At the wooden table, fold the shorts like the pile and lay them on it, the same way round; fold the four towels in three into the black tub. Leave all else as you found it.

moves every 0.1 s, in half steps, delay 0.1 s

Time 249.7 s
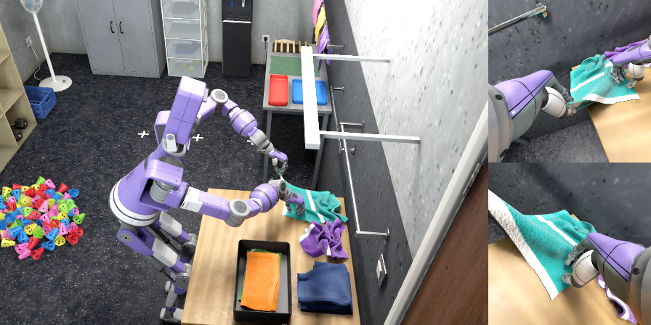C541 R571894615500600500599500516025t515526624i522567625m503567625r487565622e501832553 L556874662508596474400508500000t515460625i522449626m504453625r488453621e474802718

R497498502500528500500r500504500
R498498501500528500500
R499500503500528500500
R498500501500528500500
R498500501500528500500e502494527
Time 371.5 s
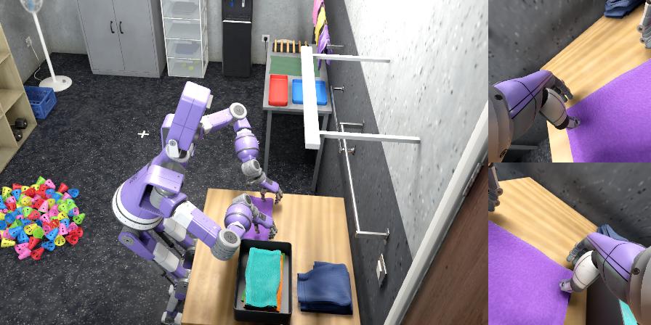C541 R534892576502600500599498483044t515517624i521576625m504576625r487577621e491829508 L543892628502600499401502517044t515483624i521424625m504423625r488423621e497809696

R502522499 L502522499
R500522500 L500522500
R500518500 L500518500
R500514500 L500514500
hold
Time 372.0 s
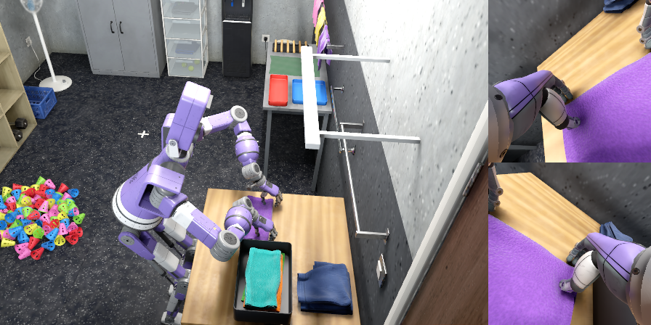C541 R535897576502600500599498483044t515517624i521576625m504576625r487577621e490831509 L543897628502600499401502517044t515483624i521424625m504423625r488423621e498812695

hold
hold
R497506499t500503500i500497500m500498500r500497500 L498506501t500498500i500502500m500503500r500502500
R496506500t500505500i500495500m500495500r500495500 L497504502t500495500i500505500m500505500r500504500
R494506501i500495500 L495504503m500505500r500504500
R496504500i500495500m500495500r500495500 L495504503i500505500m500505500r500504500
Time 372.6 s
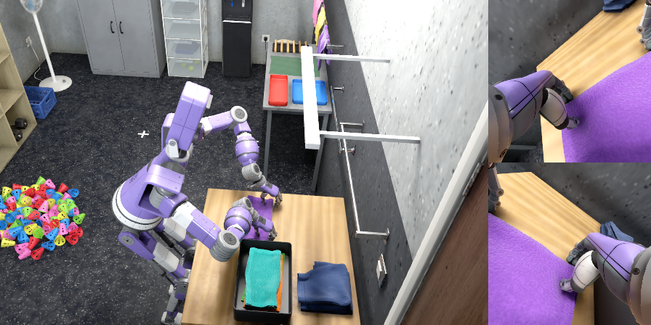C541 R534897576502600500599498483038t514520624i521573625m504573625r487573621e490832509 L543897628502600499401502517038t515480624i521427625m504427625r488426621e498812695

R496504500t501503500i500495500m500495500r500496500 L495506503t500496500i500505500m500505500r500504500
R495506499t501503500i500495500r500496500 L495506503i500505500m500505500r500504500
R493506500i500495500m500495500r500496500 L495504503t500497500i500505500m500505500r500504500
R494504501t500503501i500495500m500495500r500496500e503496501 L494504501t500497500i500505500m500505500r500504500
R494504501t500503501i500494500m500495500r500496500 L494504501t500497500i500505500m500505500r500504500
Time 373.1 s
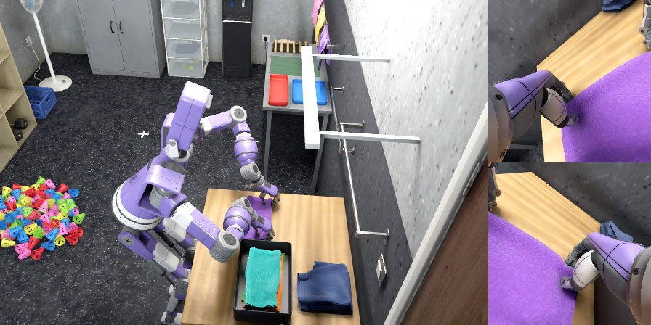C541 R533897577502600500599498483027t515524624i521566626m504567625r487567621e490832509 L541897628502600499401502517026t515475624i521434625m504434625r488432621e497812696

R494504501t500503501i500494500m500495500r500496500 L495504503t500497501i500505500m500505500r500504500
R493506500t500504500i500493500m500495500r500496500 L495504503t500497501i500505500m500505500r500504500
R493506500t501505500i500493500m500494500r500496500 L494504501t500496501i500506500m500506500r500504500e502496499
R491506501t500505500i500492499m500494499r500495500 L492506502t500495500i500506500m500506500r500504500
Rt500505500i500491499m500494499r500495500 Lt500493499i500508499m500507499r500504500
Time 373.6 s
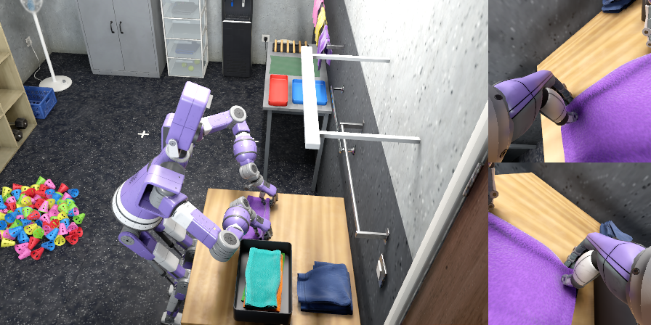C541 R531897577502600500599498483015t515529624i521559627m504561626r487561621e490831509 L540897628502600499401502517017t514472625i521440626m504440626r488438621e497811696

Rt500505500i500491499m500493499r500495500 L495506503t501492500i500509499m500508499r500504500
R496506500t500506499i500491498r500495500 Lt501491498i499508498m500505498r500506500
Rt500502499i499495498m500493499r500495500 Lt503476492i498516494m501510495r500510500
Rt500504499i499495498m500497499r500494500 Lt505462483i497525489m501515492r500510500
Rt501517495i499488496m501495497r500493500 Lt505459481i498527488m501516493
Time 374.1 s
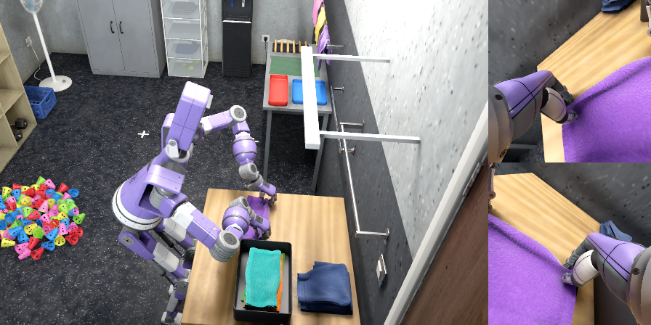C541 R531896577502600500599498483010t515530625i521554626m504556627r487553622e490832509 L540897628502600499401502517011t515469625i521443627m504442627r488448622e497811696

Rt503530489i498480492m501491495
Rt505539482i497475488m501489494 Lt505466483i497524489
Li498525488
Rm501491495 Lt505465482m503514493
Ri496475488m501490495
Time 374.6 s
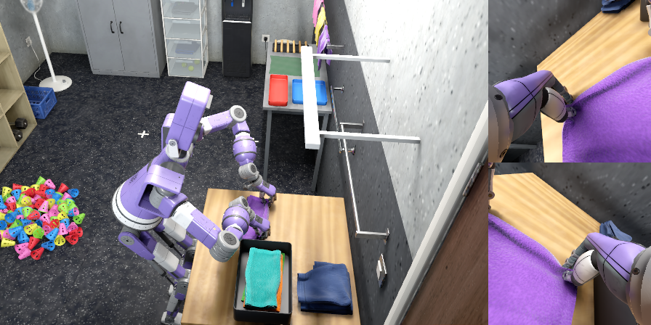C541 R531897577502600500599498483002t515535624i522552626m504553624r487548622e490832509 L540897628502600499401502517003t515463624i521445627m502445626r488453622e497811696

Rt505535483
Lm500515493
Rt505536482 Li497526488
hold
Rm499490495
hold
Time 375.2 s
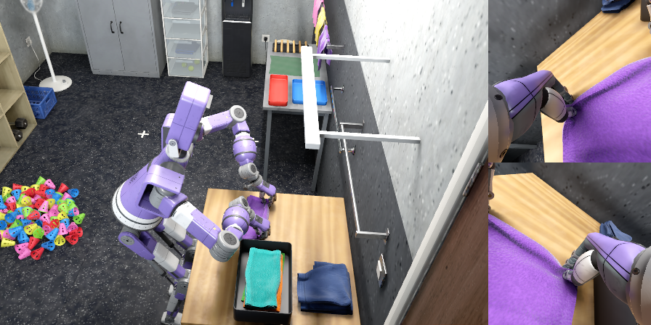C541 R531896577502600500599498483001t515535624i522552626m505552624r487548622e490832509 L540897628502600499401502517003t516463624i522445627m505445627r488453621e497811696

hold
R493494500i497475487 L492492502
R486478499m502491496 L486478504
R484460500t505536482 L483458503
R484446500i497474487 L483444503t504464482
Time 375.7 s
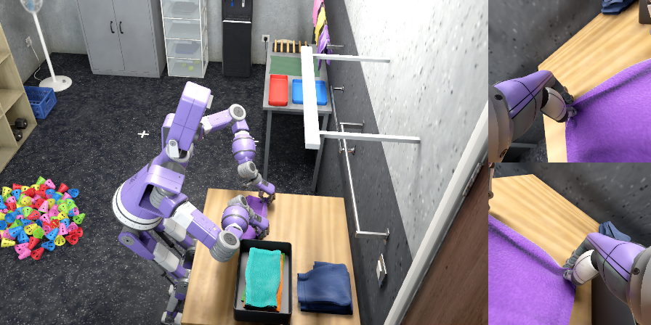C541 R528892577502600500599498483000t515536624i521552626m504551624r487547622e490830508 L537892628502600499401502517003t516464624i522446627m505445627r488453621e495809698

R488436500e509466492 L488436500e489464513
R496432498e511460491 L496432498e493460508
R507428492500498500500e506458487 L504428491500498500500e498460504
R512428484m501490495e501458481 L508428486e502464496
R516426477499496498500e496456477 L513428479502498499500e509462488
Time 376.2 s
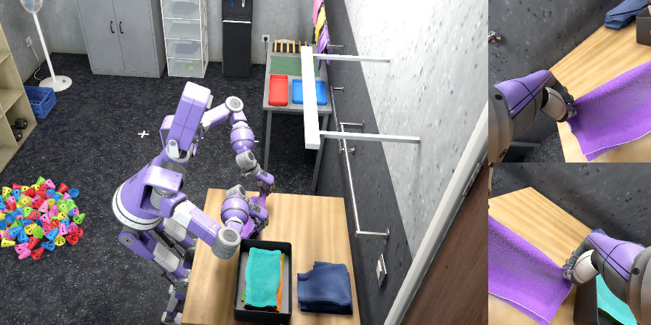C541 R528874575502600500599498484000t515537624i522552626m504551624r487547622e491820504 L537874627502600499401503516003t516463624i522445627m505445627r488453621e493800701

R519432473e492458475 L514432473502498499500e513464483
R521438472e489464477 L515436470499498498500e516466479
R521440469500498500500e485464474 L517440469499498498500
R521446465e480466470 L518446467500498500500
R522450459500498500500e477468469 L516450460
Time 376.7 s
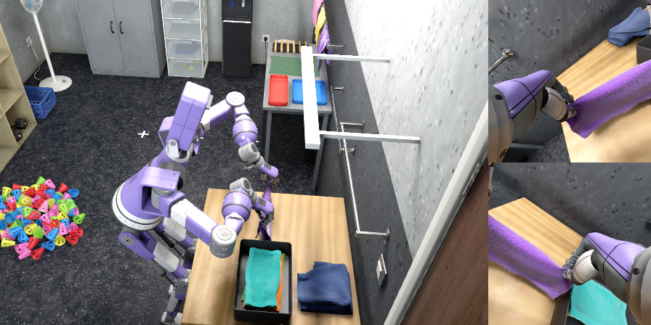C541 R533857568503600500599497486000t515536624i522552626m504551625r487547622e488810498 L541857619503600499401504514003t516463624i522445627m505445627r488453621e497791695

R522452455500498500500 L518450455500498500500
R522456450500498500500 L517456450
R522456443 L521456444500498500500
R523460440500498500500 L521462441500498500500
R524464438 L522464439
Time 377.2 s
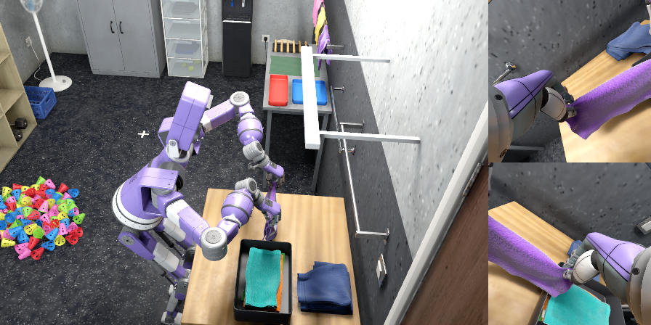C541 R539845554503600500599497488000t515536624i522552626m504551625r487547622e480804489 L546845605503600500401503512003t516463624i522445627m505445627r488453621e505784682

R521472441 L520472442500498500500e522478443
R518478452 L516478451
R514486464500498500500 L512486465
R508492482 L508492482
hold
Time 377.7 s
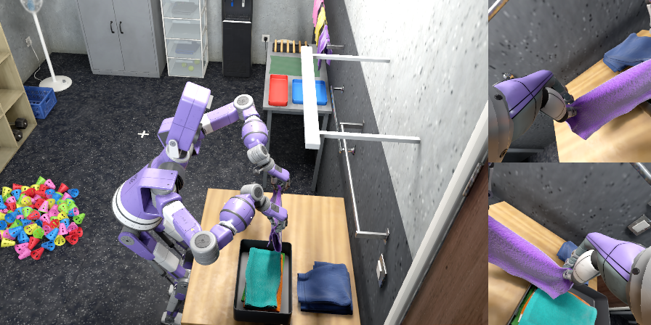C541 R544840542503600500599497489000t515536624i522552626m504551625r487547622e474803484 L550840594503600500401503512003t516463624i522445627m505445627r488453621e509780671

R500500500 L500500500
hold
hold
hold
hold
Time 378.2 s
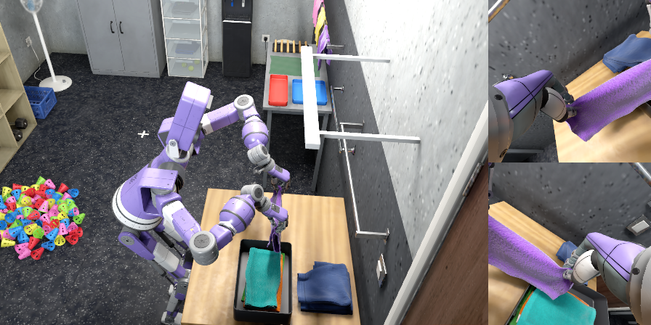C541 R544840542503600500599497489000t515536624i522552626m504551625r487547622e473803484 L550840594503600500401503512003t516463624i522445627m505445627r488453621e509780671

hold
hold
hold
hold
hold
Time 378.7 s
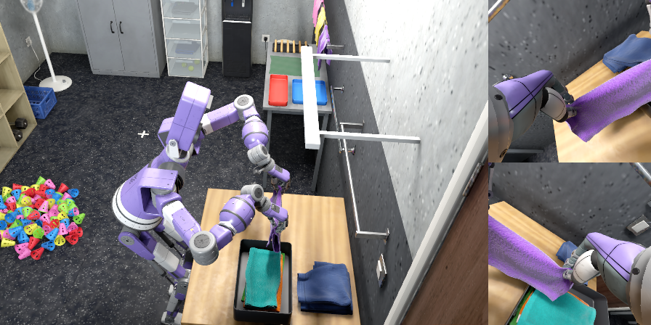C541 R544840542503600500599497489000t515536624i522552626m504551625r487547622e474803484 L550840594503600500401503512003t516463624i522445627m505445627r488453621e509780671

hold
hold
hold
hold
hold
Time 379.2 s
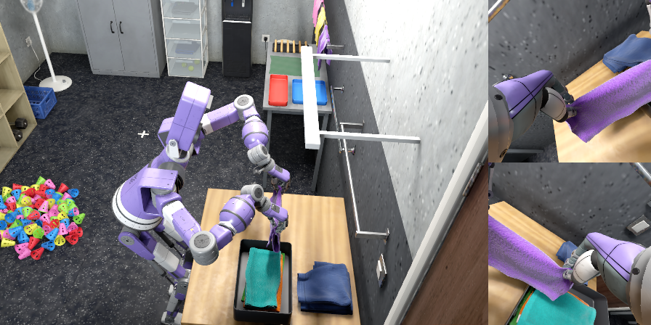C541 R544840542503600500599497489000t515536624i522552626m504551625r487547622e474803484 L550840594503600500401503512003t516463624i522445627m505445627r488453621e509780671

hold
hold
hold
hold
B499499500
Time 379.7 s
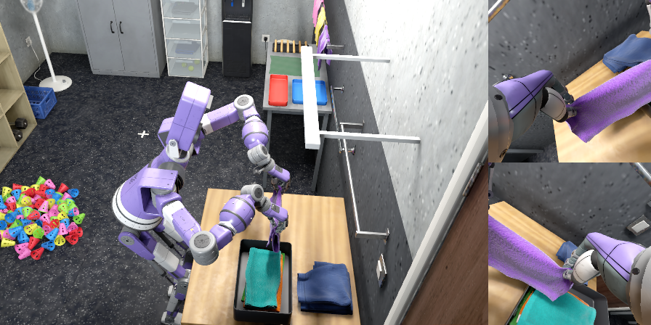C541 R544840542503600500599497489000t515536624i522552626m504551625r487547622e474803484 L550840594503600500401503512003t516463624i522445627m505445627r488453621e509780671

B498495500
B496490500
B493485500
B490480500
B488475501
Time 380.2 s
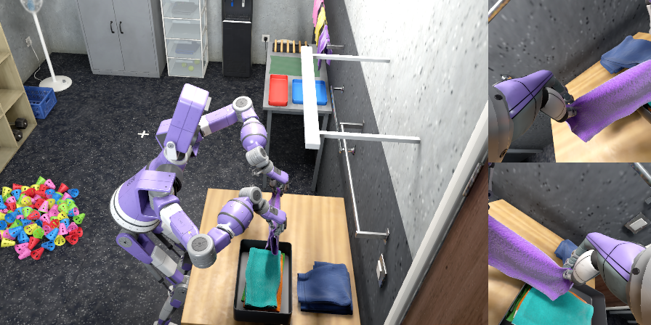C541 R541840537503600500599497489000t515536624i522552626m504551625r487547622e470803478 L547840589503600499401503512003t516463624i522445627m505445627r488453621e505780666

B487471501
B486468501
B484466500
B483463500
B483463501
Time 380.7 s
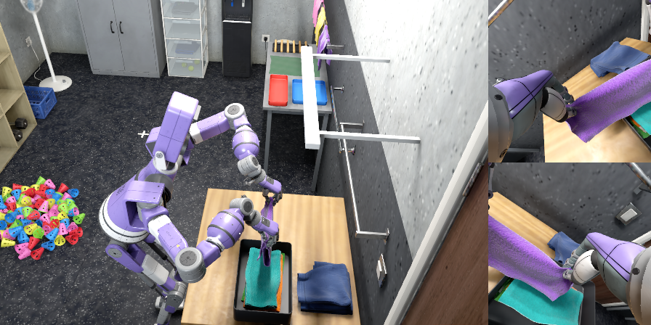C541 R531840521503600500599497489000t515536624i522552626m504551625r487547622e461803462 L537840573503600500401503511003t516463624i522445627m505445627r488453621e496780649

B483462501
B483464501
B484465500
B484466501
B485469501
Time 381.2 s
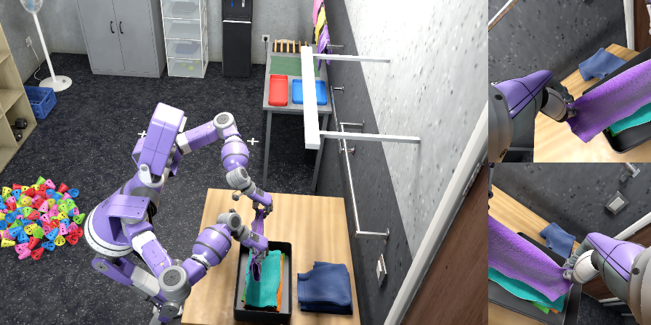C541 R520840503503600500599497489000t515536624i522552626m504551625r487547622e451803444 L526840554503600500401503511003t515463624i522445627m505445627r488453621e485780631

B487472501
B489476500
B491481500
B494486500
B496491500
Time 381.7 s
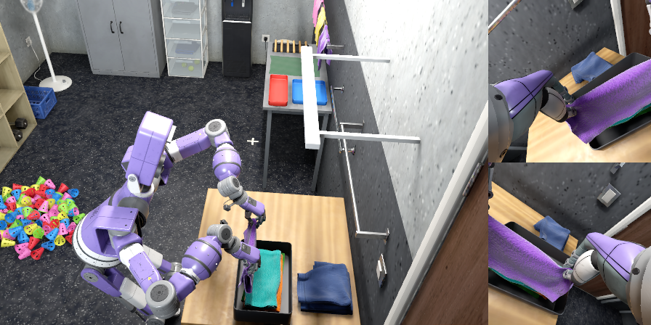C541 R514840491503600500599497489000t515536624i522552626m504551625r487547622e444803433 L519840543503600500401503511003t515463624i522445627m505445627r488453621e478780620

B498496500
hold
hold
hold
hold
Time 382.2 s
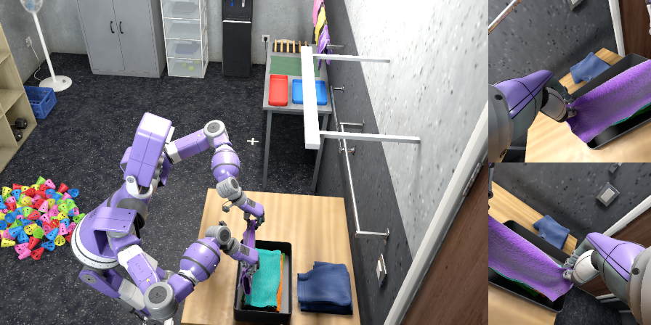C541 R514840491503600500599497489000t515536624i522552626m504551625r487547622e444803432 L519840543503600500401503511003t515463624i522445627m505445627r488453621e478780619

hold
hold
hold
hold
hold
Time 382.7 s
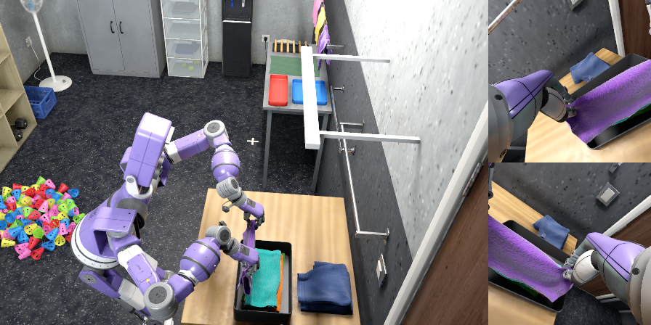C541 R514840491503600500599497489000t515536624i522552626m504551625r487547622e444803432 L519840542503600500401503511003t515463624i522445627m505445627r488453621e478780619

hold
R500508500 L500508500
R502520499 L502518499
R502532499 L502530499
R503538498 L503538498
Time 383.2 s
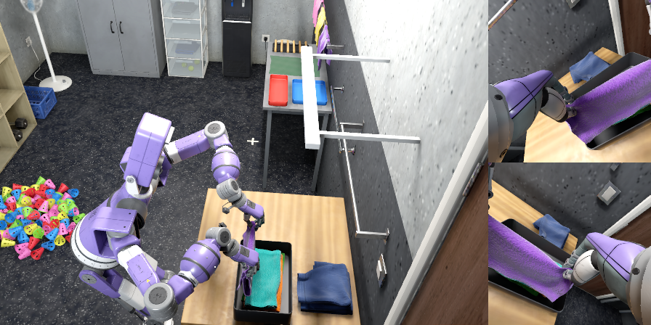C541 R514844490503600500599497489000t515536624i522552626m504551625r487547622e444804432 L519844542503600500401503511003t515463624i522445627m505445627r488453621e478782619

R503542498 L504544500
R504546500 L504548500
R506548499499500503500 L504548500499498503500e509520492
R508548498500500504500 L506548499500500504500
R511546498501500506500 L511546498501500506500
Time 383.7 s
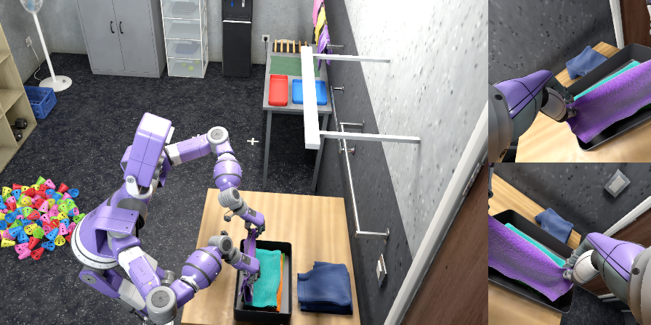C541 R515856490501600500599499489000t515536624i522552626m504551625r487547622e444810432 L521856542501600500401501511003t515463624i522446627m505445627r488453621e480789617

R513544499501500506500 L515544498501500506500
R522540499501500506500 L522542499500500507500
R530538496501500506500e518508515 L530538499500500507500
R535536496501500506500e518506515 L533536497500500504500
R535536496500500504500e520510518 L535536496500500504500
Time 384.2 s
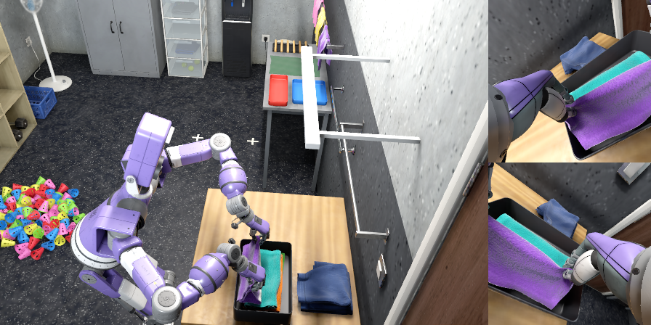C541 R521867490495600501599505489000t515536624i522552626m504551624r487547622e448813436 L527867541495600500401495511003t515464624i522446627m505445627r488453621e483795613

R533536497499500503500 L535534496
R535534496 L533534497
R535532496500500500500 L533532497501500502500
R535534496 L535534496
R535532496500500500500 L535534496e505518476
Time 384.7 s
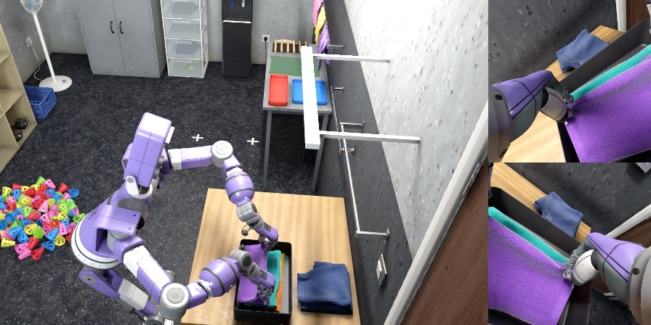C541 R530876489493600501599507489000t515536624i522552626m504551624r487547622e453817441 L536876540493600501401493511003t515464624i522446627m505445627r488453621e484802608

R532534495 L536532498499500498500
R533530497 L533530497
R529528497501500497500 L529528497499500498500
R524522498 L524522498
R517518497499500498500 L518516499501500497500
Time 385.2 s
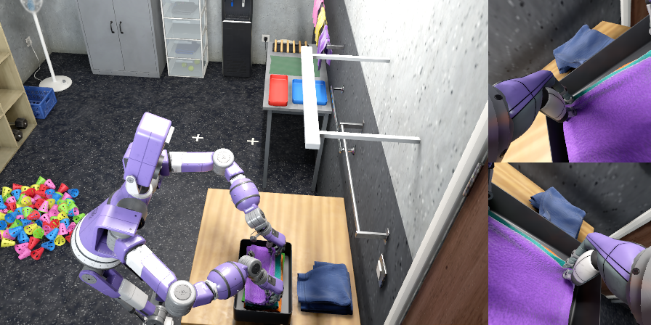C541 R538883488494600501599506489000t515536624i521552626m504551624r487547622e456821446 L544883539494600500401494511003t515464624i522446627m505445627r488453621e485807603

R510510497
L504504502
hold
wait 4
R502502499500500496500t504533484i497476489m501492496r500501500 L503502501498500497500t504466484i497523489m500513493r500499500
R502502499499500494500t502519492i499492496m500502498r500509501 L503500501499500494500t502481492i498510495m499503496r499491501
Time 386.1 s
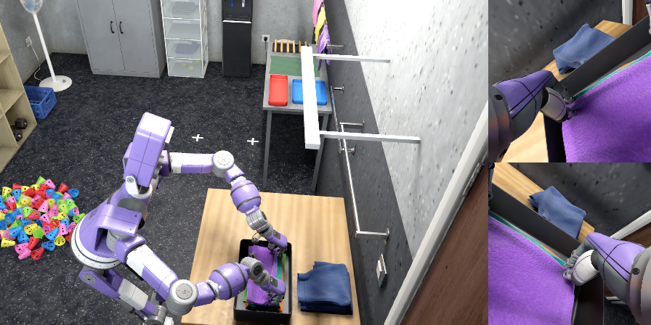C541 R539884488495600501599505489000t515536624i521552626m504551624r487547622e457821447 L545884539495600501401495511003t515464624i522446627m505445627r488453621e485808602

R502502499499500494500t500497499i500510500m500515500r500516501 L503500501500500493500t500504499i499491499m499488499r500484501
R502502499499500494500t500485501i499520499m499520501r499522500 L502500499500500493500t500515501i500483499m500483500r500481500
R501502497500500493500t500482501i499519498m500519501r500517500 L502500499499500494500t500518501i500483498m501485499r500482500
R502502499500500493500t500483501i499514499m500510501r501511499 L502500499499500494500t499517501i500487499r500489499
R502500499498500492500t500489500i500504500m500503500 L502500499498500492500t499512500i500496500m500497499
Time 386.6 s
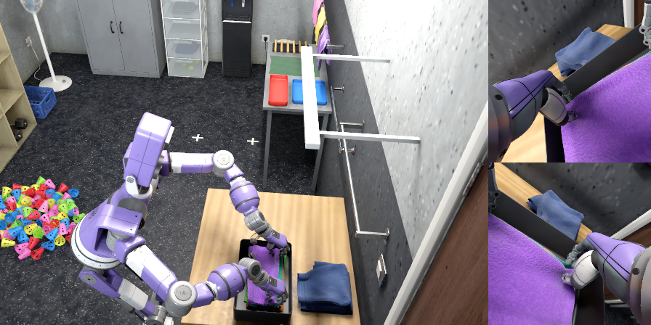C541 R540884487501600500599499489033t515523624i521571625m504572625r487570622e455822445 L546884540501600500401501511032t515476624i521429625m504428625r487430622e485808603

R500498500498500492500t500493500 L502500499499500491500m499500500
R500500500500500493500 L502500499500500493500i500502500m500501500
R502500499500500493500t500499500i500499500e497498495 L500498500499500494500
R503500501499500494500t500501500 L500500500499500494500t500501500i500501500e501496502
R503498501499500494500t500503500 L503498501499500494500t500499500
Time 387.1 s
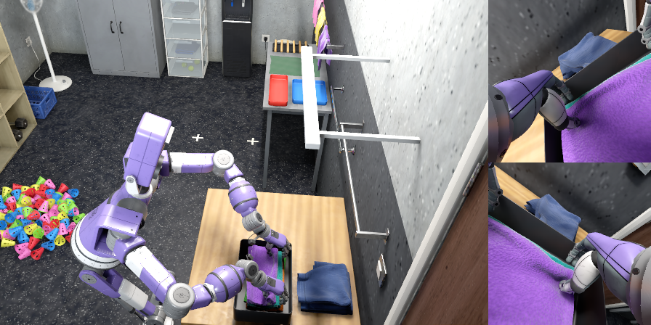C541 R541884487508600499599492489042t515515624i521573625m504573625r488573622e454823444 L546884539508600499401508511041t515484624i521428625m504427625r487427621e485809604

R504490500500500496500t500504500 L503490498500500496500
R506484499t501505500 L506484499t500498500
R506472499 L507474500t500497500
R506466499501500502500t500504500 L507466500501500502500t500496500
R504460500500500504500 L504460500500500504500
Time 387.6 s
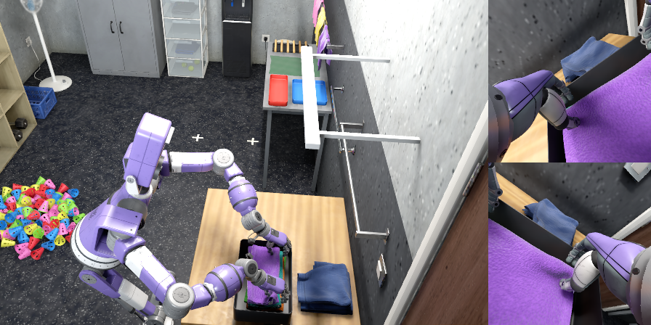C541 R542879487510600499599490489038t515520624i521572625m504573625r488573622e454821444 L548880539510599499401510510039t515482624i521428625m504428625r487427621e485806605

R502458499500500507500 L502456499500500507500
R498456501 L497456499501500506500e500468500
R494456501500500504500 L493458500500500504500e499470503
R487460501500500504500 L488460500500500504500e496470509
R485464502500500504500 L485464502
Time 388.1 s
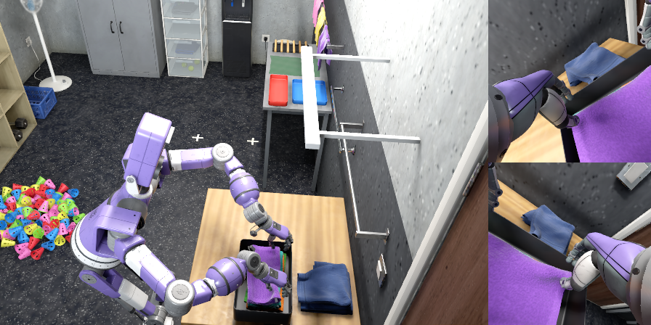C541 R542868487505600499599495489036t515522624i521572625m504573625r488573622e455815443 L547868539505600499401505510037t515479624i521428625m504428625r487427621e484798606

R485474502 L485472502501500502500
R488478503501500502500 L488480503499500503500
L494488501
hold
hold
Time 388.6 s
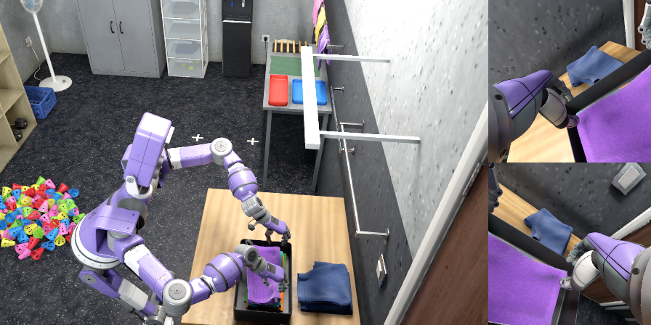C541 R539863488504600500599496489036t515522624i521572625m504573625r488573622e454813441 L544863540504600499401504510037t515479624i521428625m504428625r487427621e484795608

R499500498
R499502498 L500502500
R497508499 L497508499
R496516500 L496516500
R494526501e499504498 L494526501
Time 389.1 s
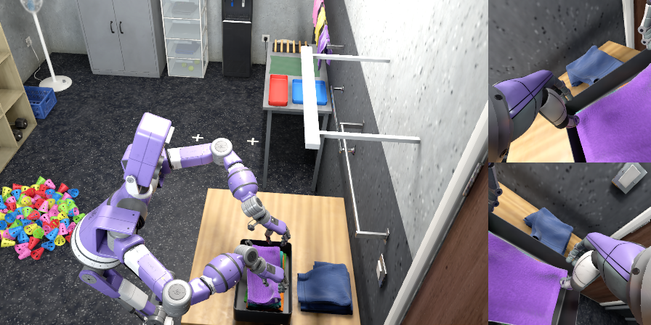C541 R538864488503600500599497489036t515522624i521572625m504573625r488573622e454814441 L544864539503600499401503510037t515479624i521428625m504428625r487427621e484796608

R492532502 L492532502
R492536502 L491538501
R494540501 L494538501
R497542499 L496542500e502518492
R498542501 L500542500
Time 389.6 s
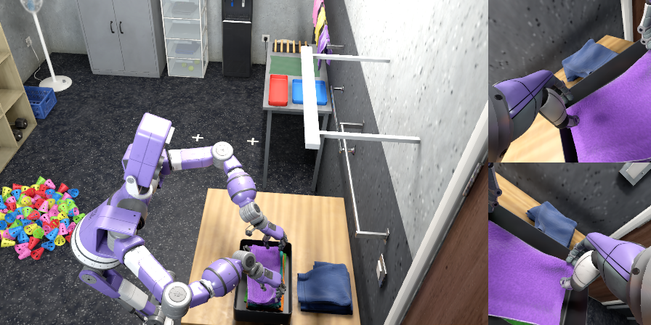C541 R536874488503600500599497489036t515522624i521572625m504573625r488573622e453817441 L542874540503600499401503510037t515479624i521428625m504428625r487427621e484801608

R500538500 L502540499
R500538500 L501536502
R502528499 L500528500
R502522499 L500522500
L500512500
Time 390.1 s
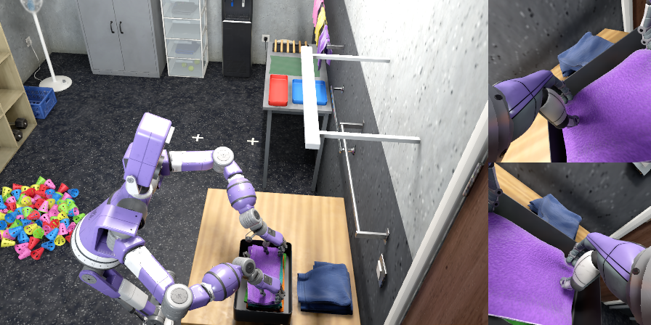C541 R537882488504600500599496489035t515522624i521572625m504573625r488573622e453821443 L542883540503600499401503510037t515479624i521428625m504427625r487427621e485807606

L500502500t500497500i500501500r500504500
R498490501 L500490500t501493499i500504500m500502500r500505500
R500480500 L500478500t501489498i500506499m500503499
R500466500 L500464500t501492499r500503500
R500456500 L500456500t499506501i500496500m500499500r500495500e500468504
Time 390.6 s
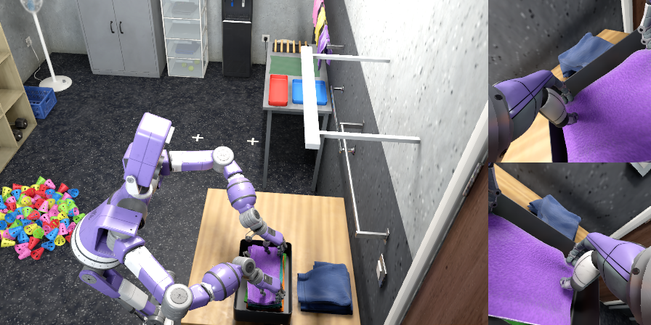C541 R536879488503600500599497489035t515522624i521572625m504573625r488573622e453820442 L542879540503600499401504511024t516470623i521433624m504430624r487432621e484805607

R498446501e499470491 L500448500
R496446500 L496446500i500495501
R496444500 L494444501
R494452501 L494452501
R494460501 L496462500
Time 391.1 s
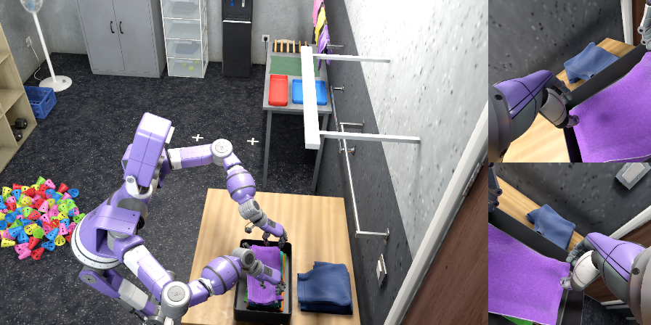C541 R535865488504600500599496489035t515522624i521572625m504573625r488573622e453814440 L541865540504600499401504510036t514479624i521427625m504428625r487427621e484796609

R496472500 L496472500
R497486499 L496486500
hold
hold
hold
R490494494t500493500i500506500m500506500r500506500 L492494514t501505500i500495500m500494501r500495500
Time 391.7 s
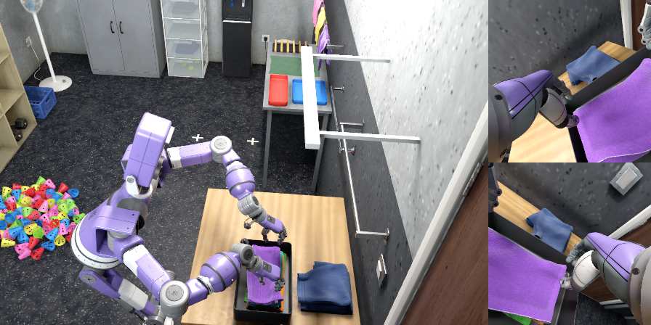C541 R535861488503600500599497489035t515522624i521572625m504573625r488573622e452812439 L540861540503600499401503510036t514479624i521427625m504428625r487427621e483794610

R479486487t500488500i500512500m500512500r500512500 L483486531t501511500i500489500m500488501r500489500
R465478479499500498500t500483500i500516500m500516500r500515500 L472478551501500497500t500516500i500484500m500484500r500485500e482480552
R453476472t500482500i500517500m500517500r500517500e458484464 L464478565t500518500i500483500m500483500r500483500e472476567
R448482466499500498500t500482500i500517500m500517500r500517500e450484462 L458482575t500518500i500483500m500483500r500483500e468484579
R447488464501500497500t500483499i500513500m500517500r500515500e446486462 L459486580499500498500t500517499i500486500m500482500r500486500e458490583
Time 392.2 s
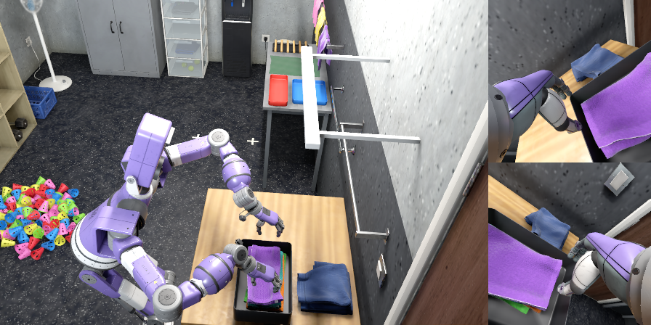C541 R526857483505600499599495489075t515502624i521592626m504592625r488592622e443809432 L534857552505600499401505510074t515497625i521408626m504409626r487408622e477790625

R444498463501500497500i500508500 L459498584501500497500t500512498
R445498461i500505499r500506500 L459498584501500497500i500494499r500494500
R445500458499500498500i500503499 L459500584501500497500r500495500
R444502456500500496500 L458502587500500496500e429508581
R444502456500500496500 L459502589
